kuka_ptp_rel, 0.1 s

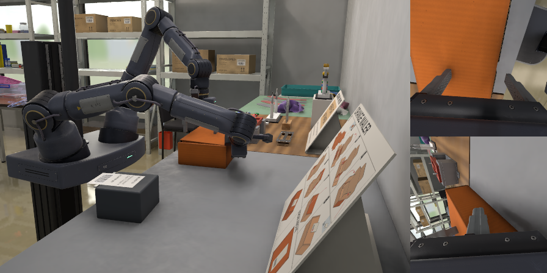R joints -15 83 -9 30 -132 -88 161, 586 128 871, -38 78 -50, 22 -45 -87, 0. L joints -20 25 -8 106 -20 55 -55, 434 156 913, 1 0 -100, -98 -18 -1, 105. Torso joints 456. Base. Camera 994 -978 1195, -42 88 -24, 90 43 1

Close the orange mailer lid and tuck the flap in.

L: GRIP(104.6)
